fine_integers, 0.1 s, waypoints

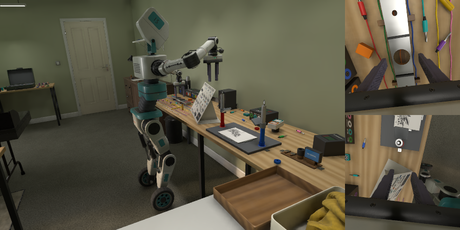R 370 -400 339, 0 0 -100, -100 3 0, 45. L 525 476 45, 0 0 -100, -100 5 0, 84. Base. Camera -539 -1712 576, 38 88 -29, 91 -42 -7
36978,-39996,33884,21905,-22502,-28,4546,52489,47560,4509,-21644,22769,49,8371,0,0,0

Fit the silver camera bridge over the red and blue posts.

37003,-40050,33818,21880,-22470,-14,4546,52623,47609,1406,-21566,22811,29,8371,0,2,2
